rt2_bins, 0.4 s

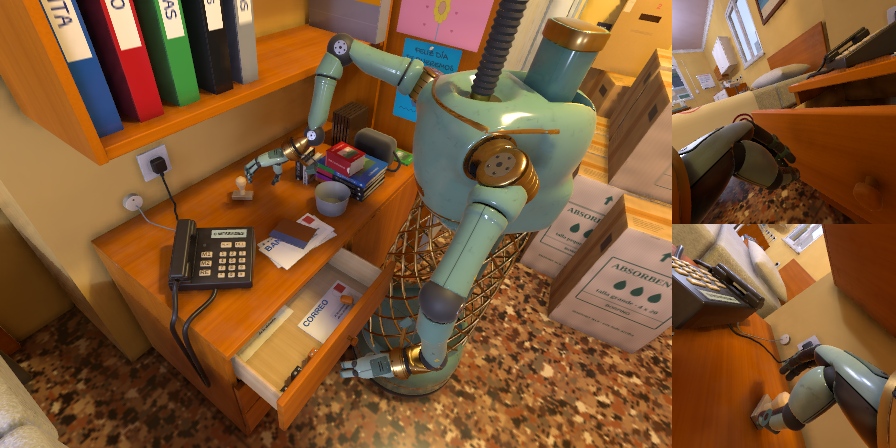R 490 -212 276, 29 -14 -95, 96 7 28, 52, tips 13 7 104, 18 72 105, 4 72 105. L 315 261 88, 41 -41 -82, -90 -32 -29, 5, tips 13 -30 105, 18 -48 106, 4 -49 106. Camera 457 605 874, -17 -71 -68, -98 16 7

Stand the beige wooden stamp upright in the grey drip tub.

0 162 92 133 133 113 91 90 128 128 128 128 128 128 128 128 128 128 128 128 128 128 128 239 128 128 128 128 128 128 128 128 128
